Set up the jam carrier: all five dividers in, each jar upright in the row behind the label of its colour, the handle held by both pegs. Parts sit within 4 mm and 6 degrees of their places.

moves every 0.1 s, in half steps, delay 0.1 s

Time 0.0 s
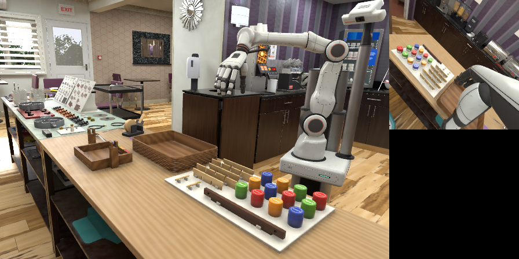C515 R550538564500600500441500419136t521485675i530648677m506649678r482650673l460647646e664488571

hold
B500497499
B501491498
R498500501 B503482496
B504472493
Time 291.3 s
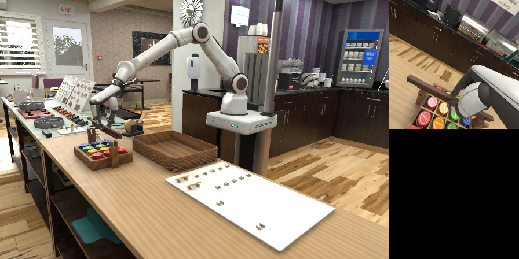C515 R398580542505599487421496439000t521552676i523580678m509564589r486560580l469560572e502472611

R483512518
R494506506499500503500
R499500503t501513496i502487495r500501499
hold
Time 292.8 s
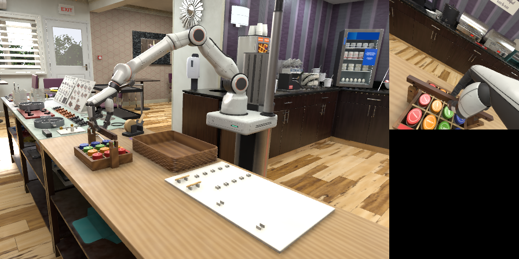C515 R395583545504599486421495440000t521552676i523580678m509565589r486561579l469560572e501474612

R501504502
R501504502500502500500
R501504502
R503506501
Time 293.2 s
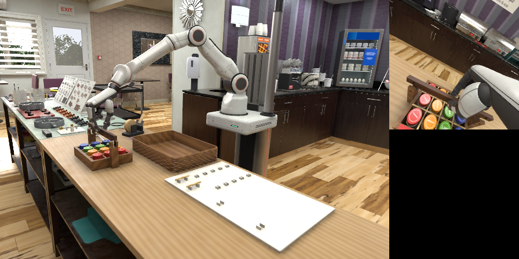C515 R395584545504599486420495441000t521552676i523580678m509565589r486561579l469560572e500474611

R503506501
R501506502
hold
R499500503
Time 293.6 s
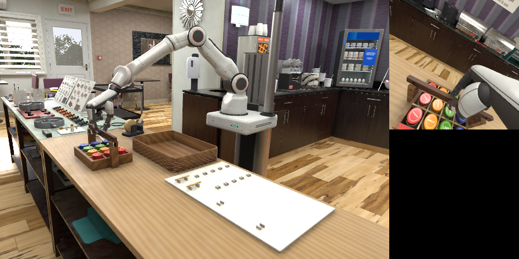C515 R394586545504599486420495441000t521552676i523580678m509565589r486561579l469560572e500475611

R501500502
R506500501
R507500500
R503500501
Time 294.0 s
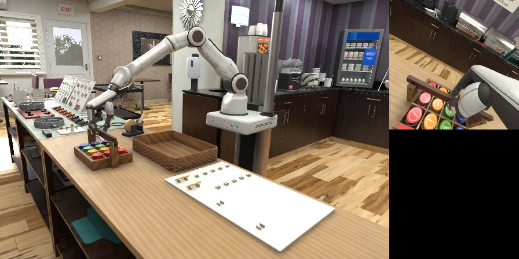C515 R395586545504599486420495441000t521552676i523580678m509565589r486561579l469560572e500475611

hold
hold
hold
hold
R502502499
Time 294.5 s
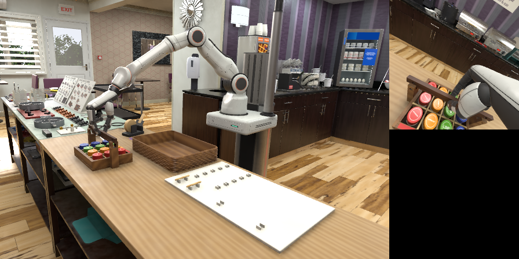C515 R395587545504599486420495441000t521552676i523580678m509565589r486561579l469560572e500475611

R502508499499500498500
R502510499
R503508501497500499500
R503506501
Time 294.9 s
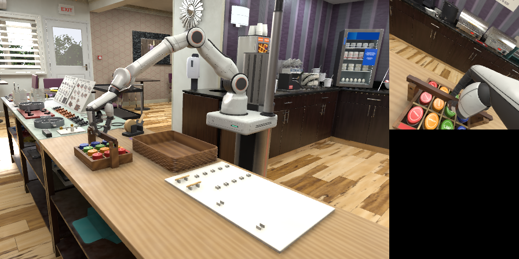C515 R395589545505599486420496441000t521552676i523580678m509565589r486561579l469560572e498476611

R501506502
R501504502
R499502503
R499502503
